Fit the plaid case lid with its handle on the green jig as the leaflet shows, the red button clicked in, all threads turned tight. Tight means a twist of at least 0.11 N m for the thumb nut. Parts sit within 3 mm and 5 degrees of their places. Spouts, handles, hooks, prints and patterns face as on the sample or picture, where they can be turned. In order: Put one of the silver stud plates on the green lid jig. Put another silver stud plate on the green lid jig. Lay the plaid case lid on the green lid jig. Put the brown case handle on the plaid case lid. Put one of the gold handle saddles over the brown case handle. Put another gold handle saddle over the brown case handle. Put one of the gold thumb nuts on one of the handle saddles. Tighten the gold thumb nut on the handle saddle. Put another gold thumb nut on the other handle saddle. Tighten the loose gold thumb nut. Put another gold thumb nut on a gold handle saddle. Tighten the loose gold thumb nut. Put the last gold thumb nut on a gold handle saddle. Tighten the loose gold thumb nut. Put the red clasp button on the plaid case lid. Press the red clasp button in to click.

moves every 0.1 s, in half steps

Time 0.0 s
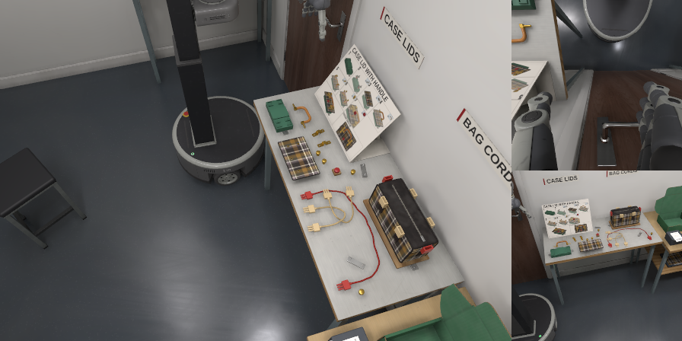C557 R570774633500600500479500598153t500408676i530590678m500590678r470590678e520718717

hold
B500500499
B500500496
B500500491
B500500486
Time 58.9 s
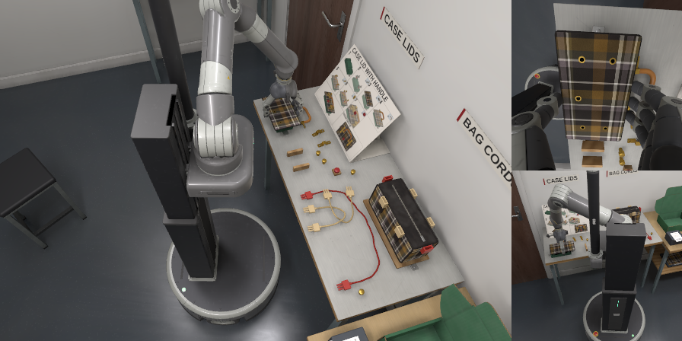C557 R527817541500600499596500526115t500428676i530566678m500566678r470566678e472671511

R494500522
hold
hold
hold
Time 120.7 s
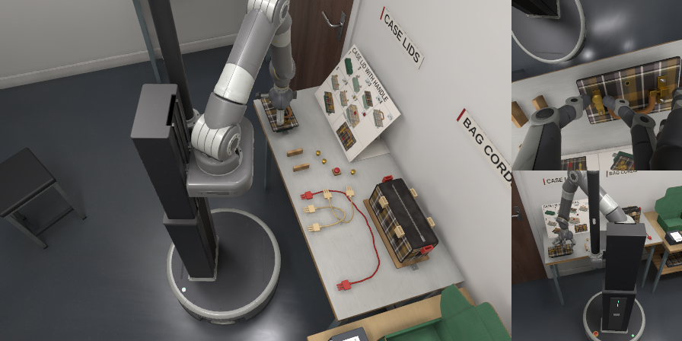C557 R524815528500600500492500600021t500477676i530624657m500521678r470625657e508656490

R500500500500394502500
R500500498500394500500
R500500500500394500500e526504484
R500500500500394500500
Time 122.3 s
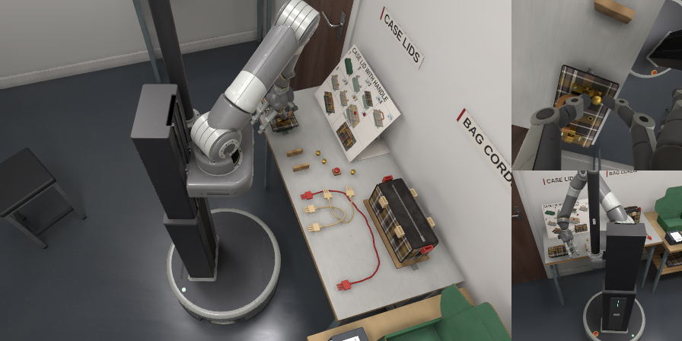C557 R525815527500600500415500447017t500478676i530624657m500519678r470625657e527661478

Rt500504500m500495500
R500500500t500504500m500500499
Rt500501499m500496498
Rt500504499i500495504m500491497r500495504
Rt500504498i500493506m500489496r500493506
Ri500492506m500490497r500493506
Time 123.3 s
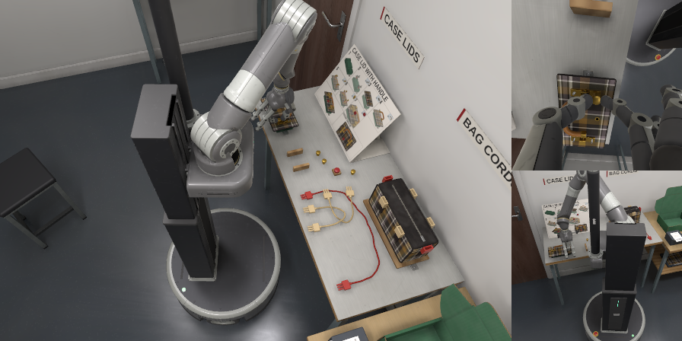C557 R524816527500600500402500479013t500481675i530611667m500516678r470612667e525660480

R500500500500608500500i500492505r500492505
R500500500500608500500i500492505r500493504
R500500500500608500500i500492504r500493504
R502500500500608500500i500492504
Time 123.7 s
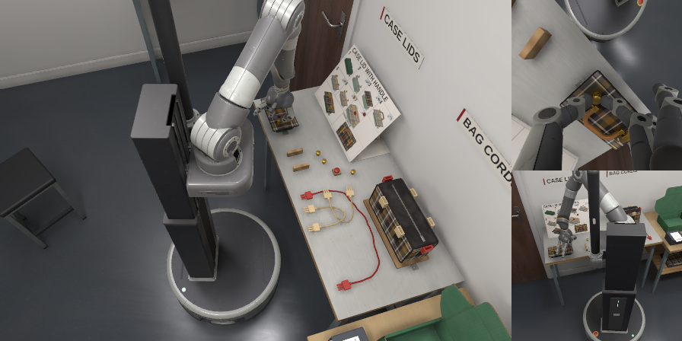C557 R524816528500600500419500559013t500481675i530601673m500516678r470603673e517657485

R502500500500606500500
R500500498500606500500i500496502r500497501
R500500498500608500500
R500500500500608500500r500497501
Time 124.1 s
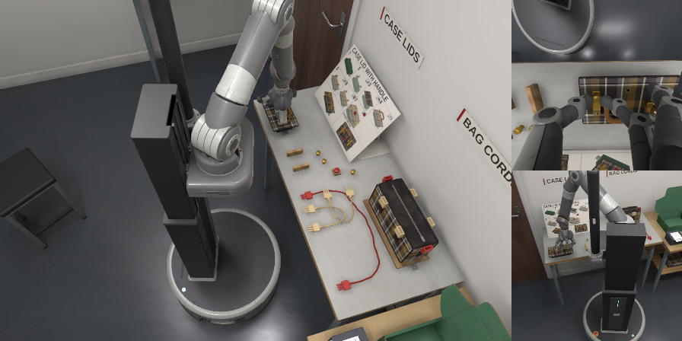C557 R524815528500600500490500599012t500481675i530595676m500516678r470598675e510656489

R500500500500608500500r500497501
R500500498500606500500
R500500498500606500500
R498500498500608500500e456502523
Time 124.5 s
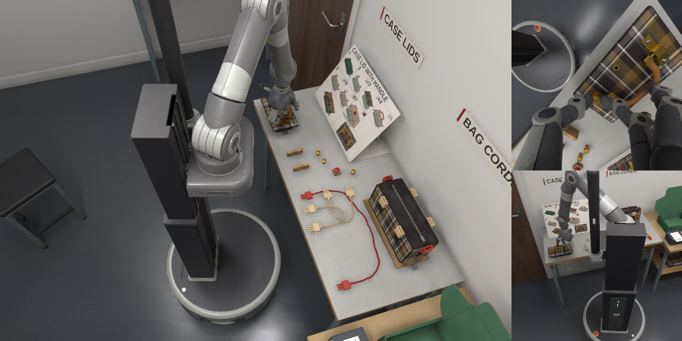C557 R525815528500600500567500574012t500481675i530595676m500516678r470595676e503656493

R498500498500608500500
R498500500500606500500
R500500498500606500500
R498500498500606500500
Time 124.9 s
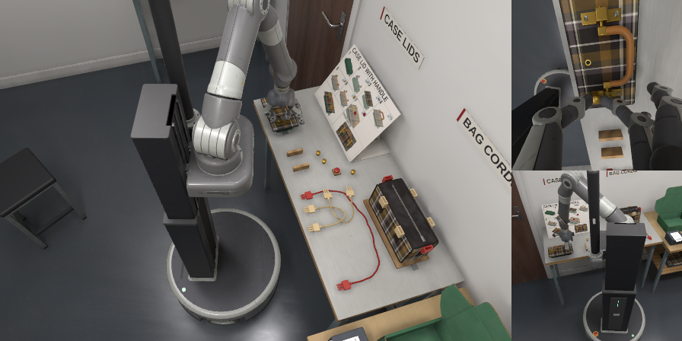C557 R525816528500600500599500510012t500481675i530595676m500516678r470595676e494657498

R498500500500608500500
R498500500500608500500
R498500500500606500500t500503499i500502499m500493497r500502499
R498500500500606500500i500505498r500504498
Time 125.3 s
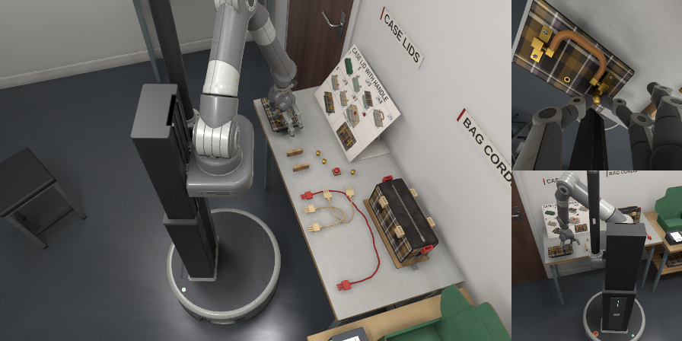C557 R525815527500600501567501425012t500482675i530595676m500516678r470595676e484660503

R498500500500608500500i500506497r500506497
R498502500498608500500
R498502500498606500500i500504498r500504498
R498500502500606498500
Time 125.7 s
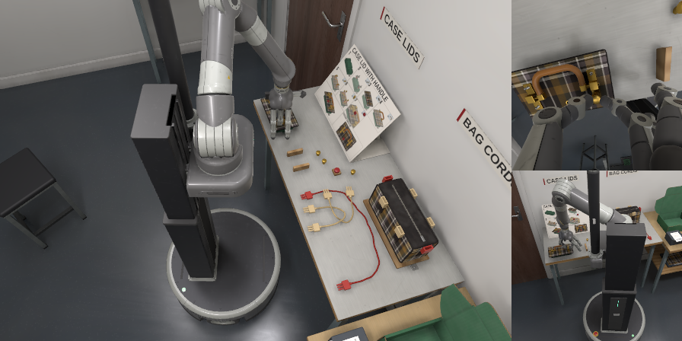C557 R525815527500600500499500400011t500482675i530601673m500516677r470600673e472665507

R500502500500600498500
R500502500500562500500
hold
hold
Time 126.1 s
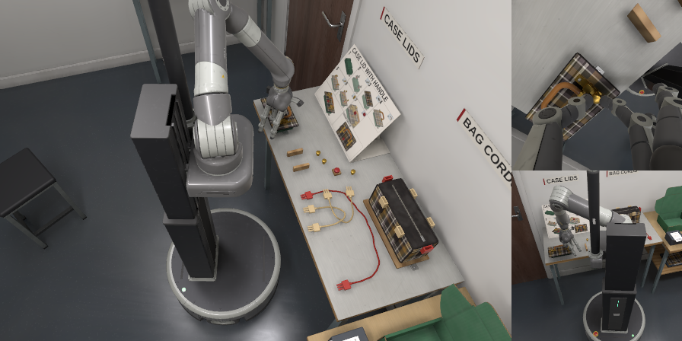C557 R524815528500600500444500417011t500482675i530603672m500515677r470602673e465669510

hold
Rm500496499r500501500
R500500500t500501500m500499500
Rt500499500m500501500r500499500
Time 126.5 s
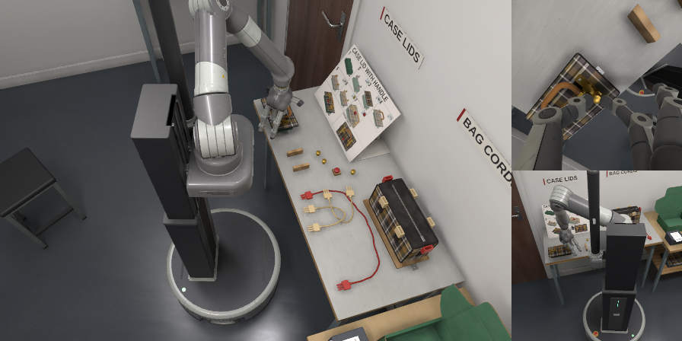C557 R524815528500600500444500417011t500482675i530603672m500516678r470603672e465669510

R500500500t500498500m500502500
Rt500497500m500502500
hold
Rt500499500
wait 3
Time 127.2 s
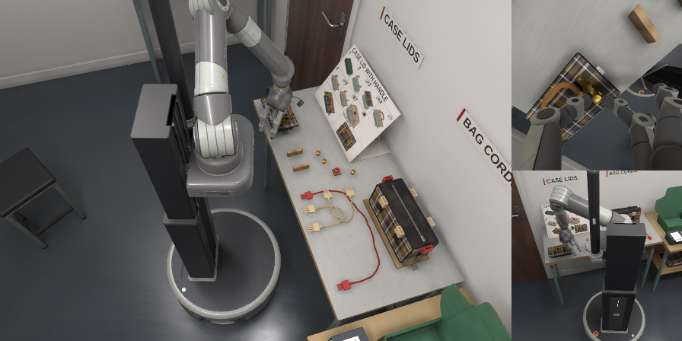C557 R524815528500600500445500417016t500479675i530603672m500518678r470601672e466669510

R500498500500492500500
R500498498500454500500
R500498498500414500500t500499500i500507496m500502500r500508496
R502498500500394500500i500514491r500515491e544474481
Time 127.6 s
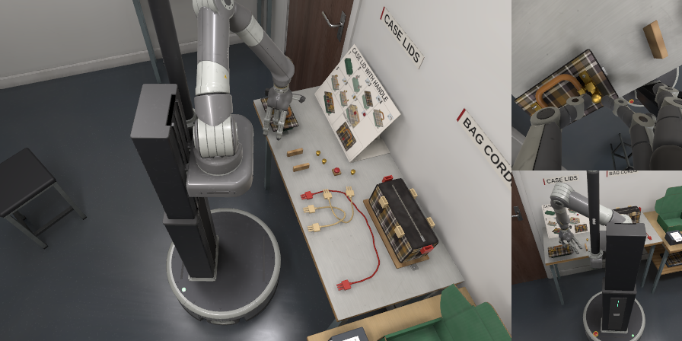C557 R524815527500600500476500403017t500479675i530604672m500519678r470603672e470665508

R502500500500392500500t500498500i500516489m500502500r500517489
R500500500500392500500i500513490r500513491
R500498500500392500500i500508493r500509493
R500498498500394502500i500505496
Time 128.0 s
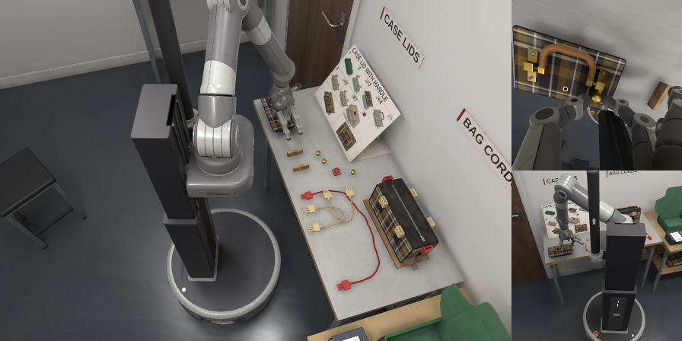C557 R525815528501600500557500418020t500477675i530621660m500520678r470622659e481660503

R500500498500394502500t500500501i500503497r500502498
R500500500500392500500r500502498
R500500500500392500500i500501499r500503497
R498500500500394500500
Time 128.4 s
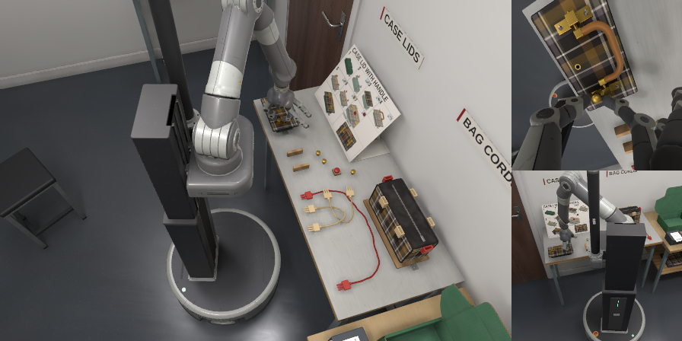C557 R524815527500600500599500487020t500477676i530624657m500521678r470622659e491657498

R500498500500394502500
R500498498500392502500r500504496
R500500498500394500500
R500500498500394500500
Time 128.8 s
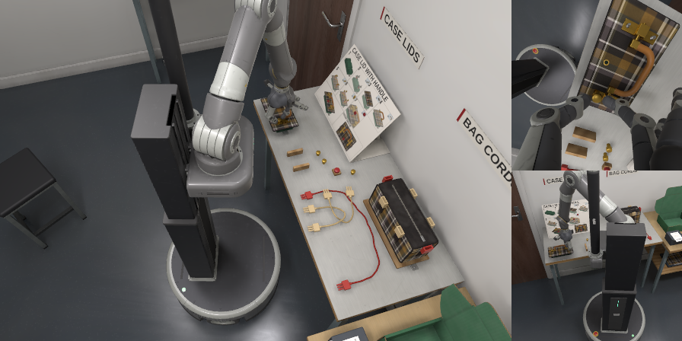C557 R524815527500600500576500565020t500477676i530625657m500521678r470622659e500656494

R500500500500394500500
R502500500500394500500
R500500500500394500500
R500500500500394500500e530502485
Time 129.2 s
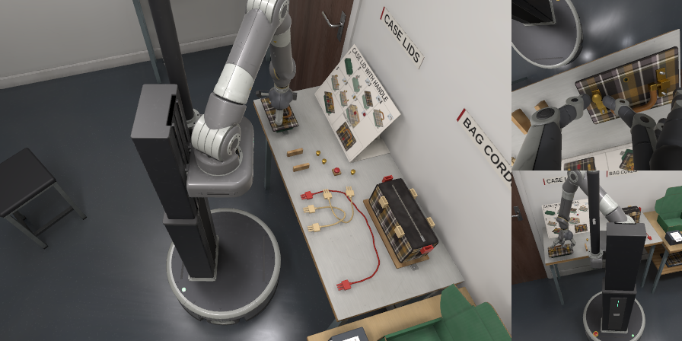C557 R524815528500600500502500600020t500477676i530625657m500521678r470622659e508656489

R500500498498394500500
R500500498498392500500
R500500500500392500500
R500500500500394502500
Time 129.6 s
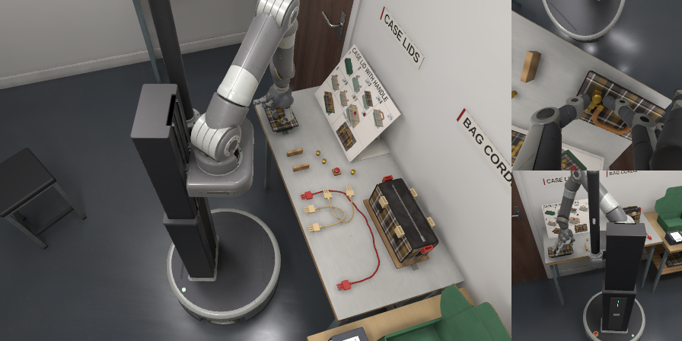C557 R524815528500600500427500568020t500477676i530625657m500521678r470622659e515657486

R500500500500394500500
R502500500500394500500
R500500498500392500500
R500500498500392500500e528510481
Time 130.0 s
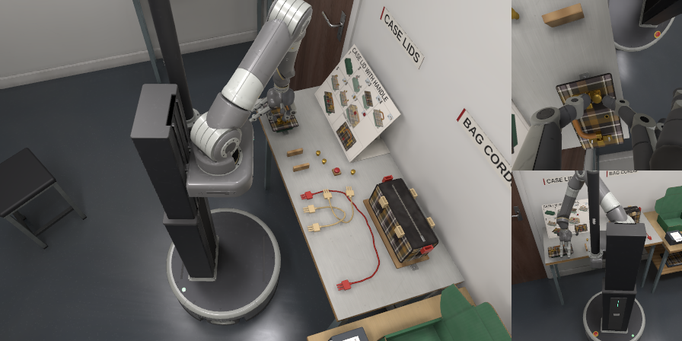C557 R525815528500600500400500503020t500477676i530625657m500521678r470622659e523659481

R500500500500394500500
R500502500500394500500
R500504500500400500500
R500504500500440500500
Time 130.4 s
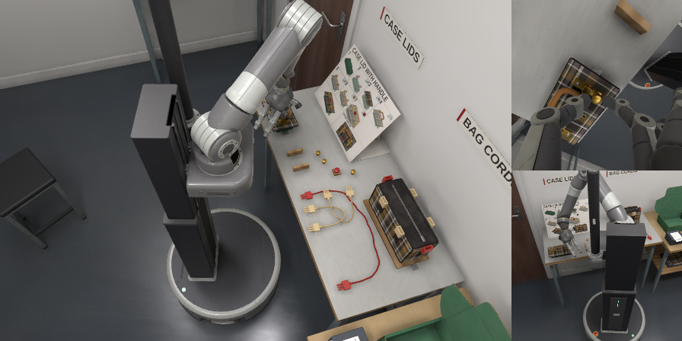C557 R525815527501600500437500422020t500477676i530625657m500521678r470622659e530662477

R500500500500480500500
hold
hold
R500500500t500505500m500496500r500503498
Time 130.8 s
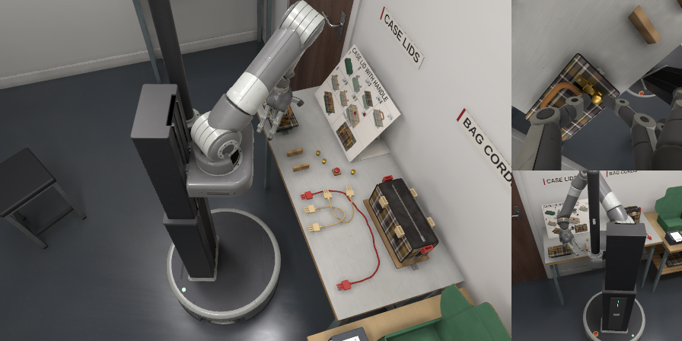C557 R525815527501600500445500417020t500477676i530625657m500521678r470622659e531662476

Rt500506500
Rt500506500m500495500
Rt500501500m500499500
Rt500503498i500498502m500495498r500499501
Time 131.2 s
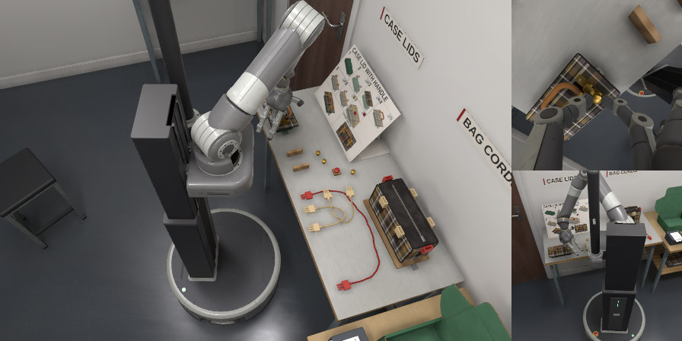C557 R525815528501600500445500417014t500481677i530625657m500518678r470624657e531662476

Rt500506497i500493506m500491496r500493506
Ri500493506
Ri500492506m500493498r500492506
R500500500500508500500i500492506r500492506
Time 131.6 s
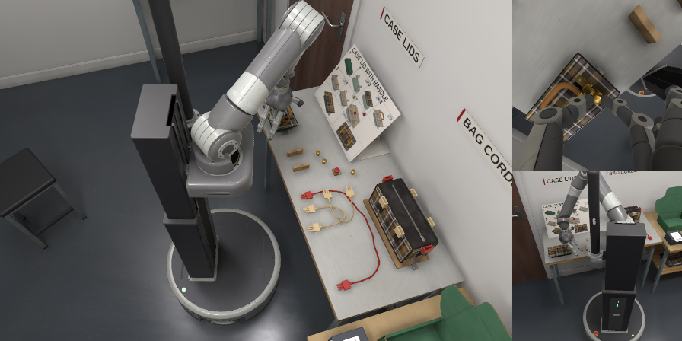C557 R525815528501600500444500417012t500482676i530616664m500517678r470616664e531662476

R500500500500546500500i500492506r500492506
R500500498500586500500i500492505r500492505
R500500500500602500500t500504499i500493504r500493504
R500500500500606500500e466488525
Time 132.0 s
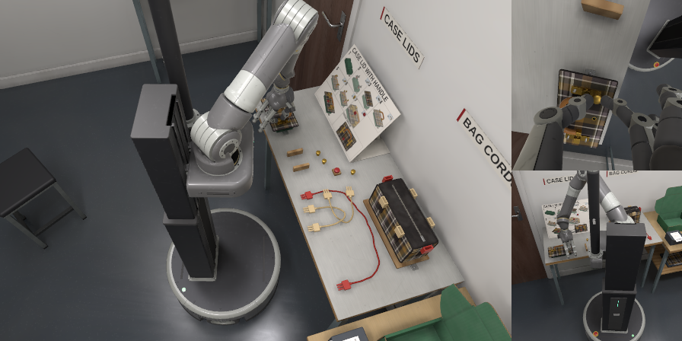C557 R525815528500600500405500468012t500482676i530607670m500517678r470607670e526660479

R500500500500606500500i500496502r500496502
R500500500500606500500
R500500500500606500500
R500500500500606500500
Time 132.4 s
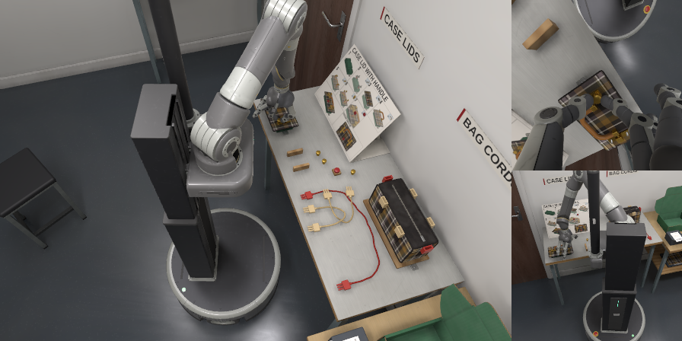C557 R524815528500600500408500539012t500482676i530604671m500517678r470604671e519658484

R500500500500604500500
R500500500500604500500
R500500500500606500500
R500500498500606500500
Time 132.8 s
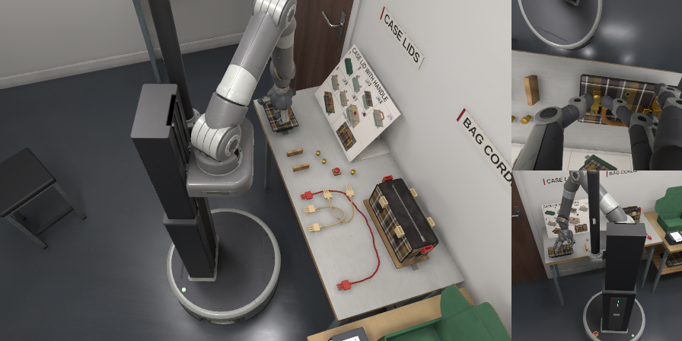C557 R524815528500600500475500597012t500482676i530604671m500517678r470604671e512657488

R500500498500604500500
R500502498500604500500e460500523
R500502500500604500500
R500500500500604500500
